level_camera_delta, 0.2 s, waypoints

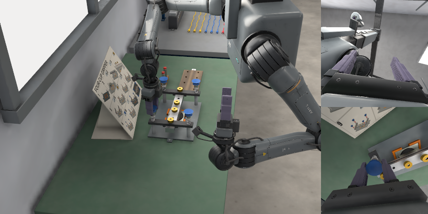R -77 1048 1525, 0 100 0, 44 0 90, 39. L 178 713 1099, 8 -95 31, -13 -32 -94, 94. Base. Camera 1191, -2 56 83, 100 4 0

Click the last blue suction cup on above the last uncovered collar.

R500508500500500500461 B500500500
